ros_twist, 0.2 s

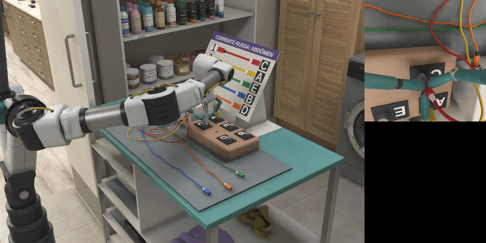R 713 -166 72, 17 27 -95, 49 81 32, 8, tips 0 -7 163, 9 5 166, -12 6 165. Base. Camera -175 -1384 832, 48 75 -44, 83 -56 -4

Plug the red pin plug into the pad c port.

twist: {linear: {x: 0.002, y: 0.001, z: 0.003}, angular: {x: 0.00, y: 0.00, z: 0.00}}
gripper: {position: 0.000}
thumb: {thumb_x: 0.000, thumb_y: 0.000, thumb_z: 0.000}
index: {index_x: 0.000, index_y: 0.000, index_z: 0.000}
middle: {middle_x: 0.000, middle_y: 0.000, middle_z: 0.000}
cmd_vel: {linear: {x: 0.000, y: 0.000}, angular: {z: 0.00}}
